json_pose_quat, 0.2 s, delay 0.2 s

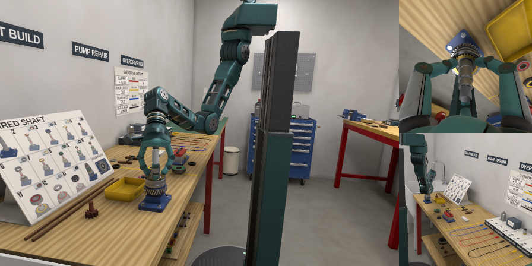R 352 375 107, 0 0 -100, 17 -98 0, 39, tips 0 -26 151, 26 15 152, -25 14 152. Base. Camera 209 1095 381, 1 -98 -19, -100 -2 4
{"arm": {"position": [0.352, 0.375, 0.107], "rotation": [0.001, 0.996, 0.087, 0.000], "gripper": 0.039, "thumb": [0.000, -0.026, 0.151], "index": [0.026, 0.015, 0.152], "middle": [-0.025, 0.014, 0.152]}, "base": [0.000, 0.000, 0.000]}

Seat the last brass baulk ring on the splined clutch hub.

{"arm": {"position": [0.352, 0.375, 0.109], "gripper": 0.041, "thumb": [0.000, -0.031, 0.152], "index": [0.027, 0.015, 0.152], "middle": [-0.027, 0.016, 0.152]}}
